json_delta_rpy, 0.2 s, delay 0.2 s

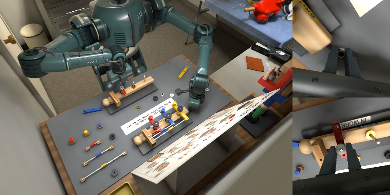R 302 -171 969, 0 0 -100, 1 100 0, 21. L 563 80 884, 0 0 -100, -63 77 0, 15. Base. Camera 857 -430 1699, -48 36 -80, 58 82 2

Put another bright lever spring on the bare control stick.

{"right": {"position": {"x": -0.3, "y": -0.6, "z": -3.4}, "grip": 0.00}, "left": {"grip": 0.00}}
